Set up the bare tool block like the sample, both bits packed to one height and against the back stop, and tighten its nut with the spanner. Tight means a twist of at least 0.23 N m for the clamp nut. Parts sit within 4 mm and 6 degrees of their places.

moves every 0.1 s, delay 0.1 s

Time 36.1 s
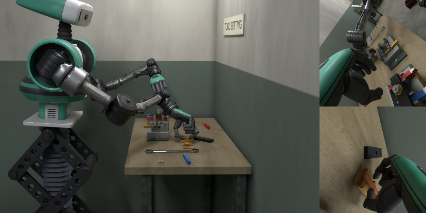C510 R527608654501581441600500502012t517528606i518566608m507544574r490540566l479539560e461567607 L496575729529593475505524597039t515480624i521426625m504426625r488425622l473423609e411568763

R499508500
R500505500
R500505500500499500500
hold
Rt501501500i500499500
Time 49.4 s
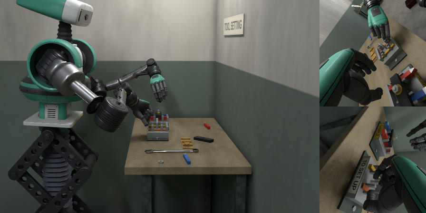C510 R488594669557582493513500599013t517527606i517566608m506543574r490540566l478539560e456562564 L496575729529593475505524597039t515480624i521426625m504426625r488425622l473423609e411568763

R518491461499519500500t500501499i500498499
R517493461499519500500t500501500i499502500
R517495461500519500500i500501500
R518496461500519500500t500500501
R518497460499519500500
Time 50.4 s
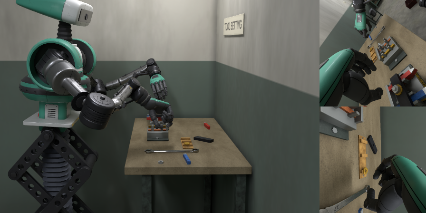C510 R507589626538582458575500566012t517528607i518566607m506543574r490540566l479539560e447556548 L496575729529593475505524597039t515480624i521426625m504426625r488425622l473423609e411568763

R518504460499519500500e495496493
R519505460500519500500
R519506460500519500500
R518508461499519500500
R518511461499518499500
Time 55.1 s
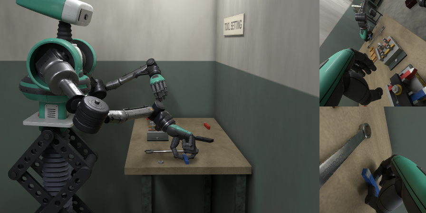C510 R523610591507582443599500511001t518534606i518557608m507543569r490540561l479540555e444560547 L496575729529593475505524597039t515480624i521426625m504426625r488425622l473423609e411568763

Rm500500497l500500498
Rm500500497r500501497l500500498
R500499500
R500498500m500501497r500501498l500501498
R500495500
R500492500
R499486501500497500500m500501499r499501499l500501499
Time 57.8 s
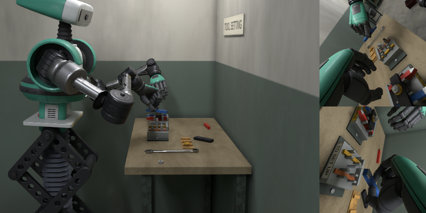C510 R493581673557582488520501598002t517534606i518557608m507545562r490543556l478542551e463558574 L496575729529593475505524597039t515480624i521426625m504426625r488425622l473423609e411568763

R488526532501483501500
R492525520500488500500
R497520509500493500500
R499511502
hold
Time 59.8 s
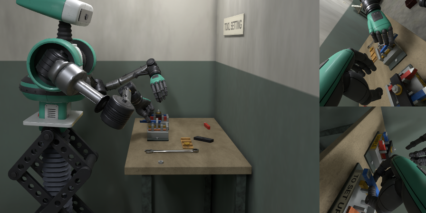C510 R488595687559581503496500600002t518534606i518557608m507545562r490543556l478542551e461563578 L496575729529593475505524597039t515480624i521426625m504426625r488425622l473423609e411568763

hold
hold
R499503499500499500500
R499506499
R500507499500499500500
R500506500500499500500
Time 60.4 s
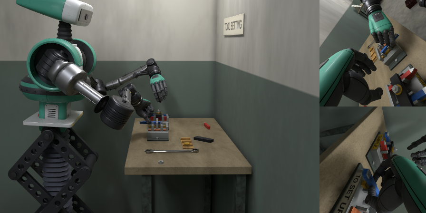C510 R487597686559581503495500600002t518534606i518557608m507545562r490543556l478542551e461564577 L496575729529593475505524597039t515480624i521426625m504426625r488425622l473423609e411568763

hold
R499501500
hold
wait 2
Lt500504501i499495502m500504498r500501500
Lt500513502i498485502m500517488r500514494l501506499
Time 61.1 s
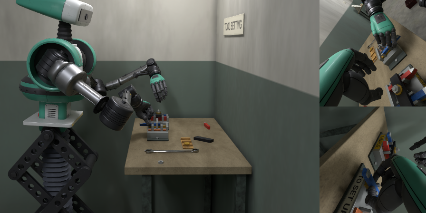C510 R487599686559581504494500600002t518534606i518557608m507545562r490543556l478542551e461564577 L496575729529593475505524597039t514480624i521426625m504426625r488425622l473423609e411568763

Lt501524501i496476500m501529468r501530477l503523491
Lt501526498i496476497m502524459r502532457l506537470
Lt500519497i496483497m502512464r504518454l505529457
Lm501502485r502506472l504513465
Lt500504499m500502493l501501480
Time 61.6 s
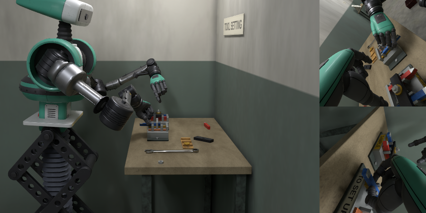C510 R487599686559581504494500600002t518534606i518557608m507545562r490543556l478542551e461564577 L496575729529593475505524597069t515510624i516396624m506456579r490460574l478462573e411568763

Lm500500497r500500495
Rt501509496i502490494 L501500500500499500500t500498501i500508502l500499496
R500500500t500503499i501496498 L507500499500494500500t500492502i500514502
R500501500t500499500i500501500 L514502499501489500500t500488501i500516498l500500499
Rt500498500 L519504498502485499500t500487501i500512494
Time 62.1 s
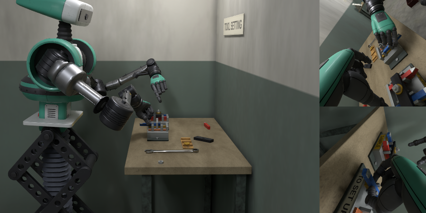C510 R487599686559581504494500600002t518534607i518557608m507545562r490543556l478542551e461564577 L498575729530593477499524597062t515508624i515405626m506456575r490460566l479461560e411568763

Rt500498500i500502500 L522506498503482499500i500510487
R500500500t500497500i500503500 L522508498503481500500i501511485
R500498499t500494501i499508500m500499502r500499501l500499501 L522508498503481500500t500499497i501510489
R501492497m500499505r500499502 L523507498503481500500t500495493i501510495
R501485492500498500500t500498500m500499506r500498506l501498505 L523507497503481500500t500490486i501509499
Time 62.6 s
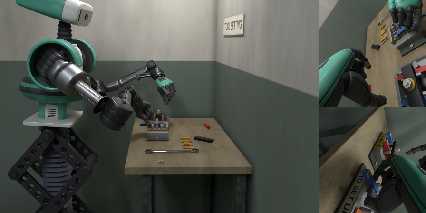C510 R487598686559581504494500600011t518528607i518563608m507545564r490543556l478541551e461564576 L510579729535594493467519593040t515496624i516425608m506456575r490460566l479461560e413569762

R503478480499495502500i500502499m500500506r500499504l501499504 L523508497503481500500t501489484i501505500
R507474468498492504500m500500506r500499507l501498504 L523509497503481500500t501490488i501505500
R511474459497490505500m500499505r500499505l500499504 L523509497503481500500t501491494
R514475454496489505500l500500504 L523508498502480501500t501491498
R516477452496488505500 L523509498502480501500t500496499i500502499m500500499
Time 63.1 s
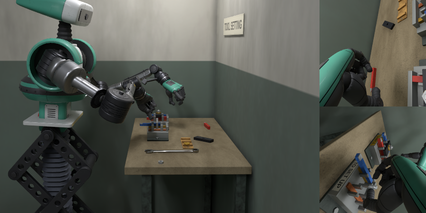C510 R491587672554584508481503598013t518527607i518566607m507543573r490540565l478539558e460551560 L522583728533594509437514577020t516480607i518434608m506456575r490460566l479461560e418571759

R519479452496488505500m500500501r500500501 L523509498503481501500t500494498i501509496m500500497r500500498l500500498
R523480453496488505500 L523509498503481501500t501500500i499500500m500501500r499500500l501500500
R526481454496488505500 L523509498502481501500t501497500i500498501m500500501l500500501
R528482454496488505500 L523510498502481502500i499495502r500500501l500500501
R529484455495488504500 L524510498503481502500
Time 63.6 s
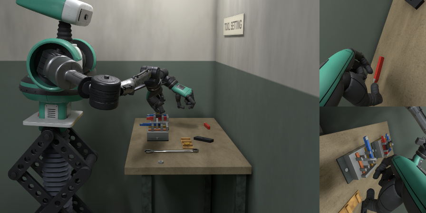C510 R502576647545588512460508591012t518527607i518566607m507543574r490540566l478539559e454540546 L534588728524594522414510550013t517474606i518435608m506457574r490460566l479461560e429573751

R532485457495488504500 L524510499503481502500
R534486459495488504500 L523510499502481502500
R537487461494488503500e513488511 L523510499501481502500
R539488462494488503500 L523510498501481502500
R540489464494488502500 L523510499502481502500
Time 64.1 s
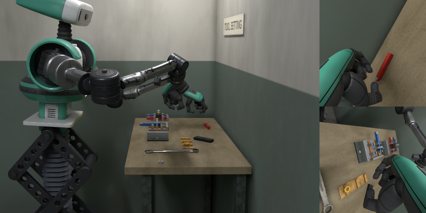C510 R520569625537592513440512579012t518527607i518566607m507543574r490540566l478539559e459535550 L547594728510595531402505518012t517472606i517434608m506456574r490460566l479461560e442573739

R540492468494488502500 L522511499502481502500
R534496476494491501500 L520512499501483502500
R526499484495493501500 L515511500501486502500
R514500491 L508506500501491501500
hold
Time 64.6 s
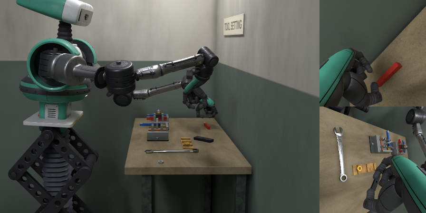C510 R537566612531594512427516566012t518527607i518566607m507543574r490540566l478539559e468530563 L556600728496594533401500488012t517472606i517434608m506456574r490460566l479461560e453568727

hold
L499499500
hold
hold
R501500501
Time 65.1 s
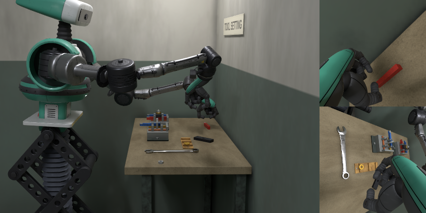C510 R537566612532594511427517566012t518527607i518566607m507543574r490540566l478539559e468530563 L556600728496594534401500486012t517472606i517434608m506456574r490460566l479461560e453568727

L499500500
hold
hold
hold
L501508499
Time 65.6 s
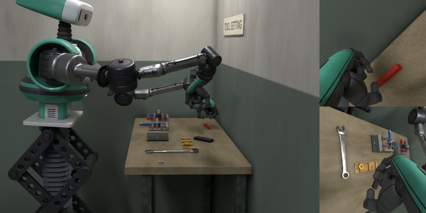C510 R538566612532594511427517566012t518527607i518566607m507543574r490540566l478539559e468530563 L556600728496594534401500487012t517472606i517434608m506456574r490460566l479461560e452568727

L502517498
L501520498500499500500
L500517500
L499514500
L499511500
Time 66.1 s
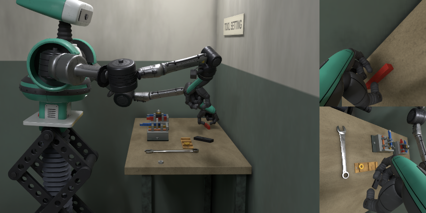C510 R538566612532594511427517566012t518527607i518566607m507543574r490540566l478539559e468530563 L557609728495594534401500486012t517472606i517434608m506456574r490460566l479461560e452570726

L500508500
L500506500
L500503499
hold
hold
hold
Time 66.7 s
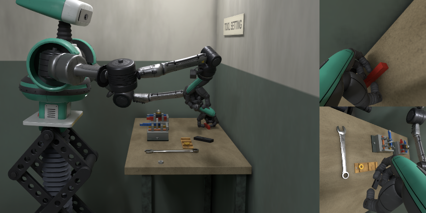C510 R538566612532594511427517566012t518527607i518566607m507543574r490540566l478539559e468530563 L557611728496594534401501486012t517472606i517434607m506456574r490460566l479461560e452570725

L500500500500501501500
L500497500
hold
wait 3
L499499500
L499498500
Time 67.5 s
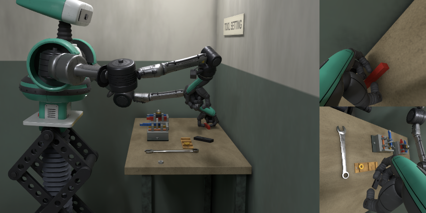C510 R538566612532594511427517566012t518527607i518566607m507543574r490540566l478539559e468530563 L557610728495594534401500486012t517472606i517434608m506456574r490460566l479461560e452570725

hold
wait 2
Lt500495500i501505500
hold
Li501505500
Li500505500
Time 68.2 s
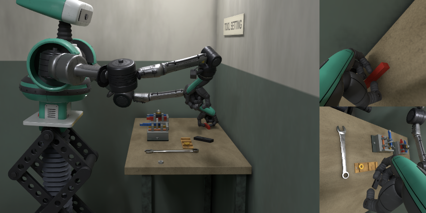C510 R538566612532594511427517566012t518527607i518566607m507543574r490540566l478539559e468530563 L557610728495594534401500486006t517468606i518438608m506456574r490460566l479461560e452570726

Lt500499500i500505500
Lt500498500i500505500
Lt500497500i500501499
Lt500499499i500502498
Lt501495497i501507496m500500497r500500498l500500498
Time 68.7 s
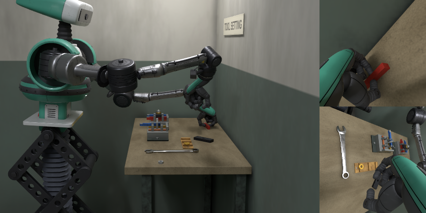C510 R538566612532594511427517566012t518527607i518566607m507543574r490540566l478539559e468530563 L557610728495594534401500486002t517466606i518442608m506456574r490460566l479461560e452570726

Lt501491495i502511494r500500497l501500497
Lt501489494i502511493m500500497
Lt501488494i502512493m500500497r500500497l501499497
Lm500500497r500500497
Lm500500497l500500498
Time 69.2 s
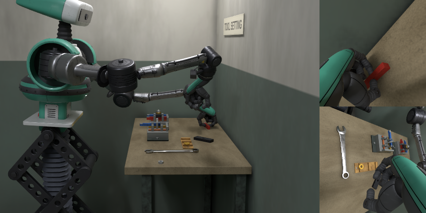C510 R538566612532594511427517566012t518527607i518566607m507543574r490540566l478539559e468530563 L557610728496594534401500486001t518466606i526444608m506456570r490460562l479460555e452570726

Lm500500497r500500497l500500498
hold
Lt504488494i494511493m500500497r500499497l500499498
L500499500
L500497500i496512492m500500497l500499498
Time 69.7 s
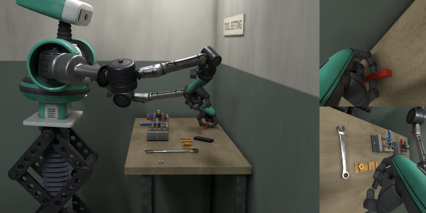C510 R538566612532594511427517566012t518527607i518566607m507543574r490540566l478539559e468530563 L557610728495594534401500486001t517465606i520443608m506456565r490459558l479459553e452570726

L500494500i501513492m500499498r499499498
L499488498
L497480495i502512493m500499499l500499499
L491474487r500498499
L482471474
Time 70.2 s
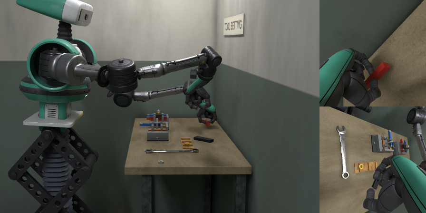C510 R538566612532594511427517566012t518527607i518566607m507543574r490540566l478539559e468530563 L555602725496594534401500487001t518466607i526445609m506455563r490458556l478458551e452570726

L475473464i495512491
L472478458500501500500
L470484455t504487493i496513491
L469488453t504488493i500512492
L469491453e496508486
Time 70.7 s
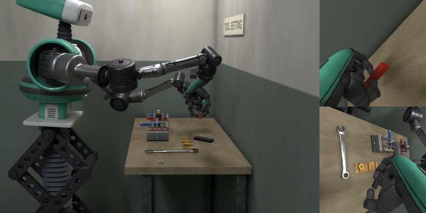C510 R538566612532594511427517566012t518527607i518566607m507543574r490540566l478539559e468530563 L541592703497594534401501488002t519466607i518444609m506455563r490457556l478458551e448575722

L468493453i502511493e500503492
L468495452e503498496
L469498453e504498493
L469500453e502501484
L468502452
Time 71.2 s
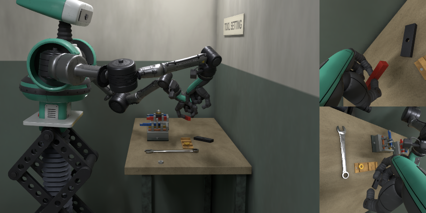C510 R538566612532594511427517566012t518527607i518566607m507543574r490540566l478539559e468530563 L525590678497594534401501487002t520466606i518444609m506455563r490457556l478458551e448576717

L468503452
L469506453
L469508454
L470511455500501500500
L471516457e496502479
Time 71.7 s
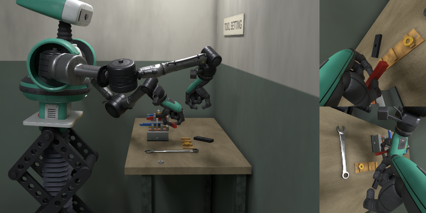C510 R538566612532594511427517566012t518527607i518566607m507543574r490540566l478539559e468530563 L509594653497594534401501488002t520466606i518444609m506455563r490457556l478458551e446580702

L474522461e503496487
L481524472e507493495
L490522485499500501500e506494501
L496515494e504496503
hold
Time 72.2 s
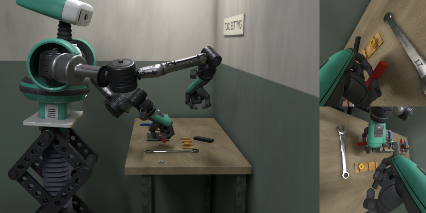C510 R538566612532594511427517566012t518527607i518566607m507543574r490540566l478539559e468530563 L500605640496594534401500488002t520466606i518444609m506455563r490457556l478458551e448577699

L500500500
Lt500488493
hold
L500502500
L500507500
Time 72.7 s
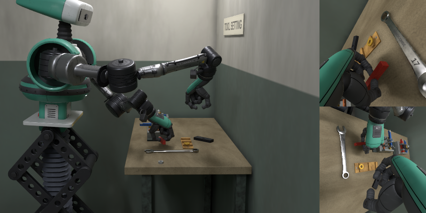C510 R538566612532594511427517566012t518527607i518566607m507543574r490540566l478539559e468530563 L500606640496594533401500488002t519466606i518444609m506455563r490457556l478458551e448577699

L499510500
L499509500
L500507500
L500503500
hold
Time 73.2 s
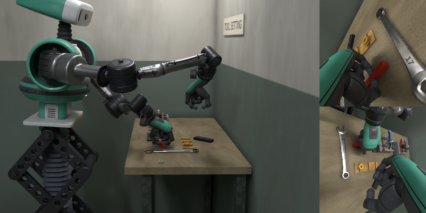C510 R538566612532594511427517566012t518527607i518566607m507543574r490540566l478539559e468530563 L500610640496594533401500488002t519466606i518443609m506455563r490457556l478458551e447578699

hold
R496503503501506500500 L500502501t501491495i502509494
R492506506501513500500 Lt500497498i500503498
R490508508502517500500e487506479 Lt500501500i500499500
R490509509502518499500 L500501500t500502500
R489509509502519499500 Lt500503500i500498500
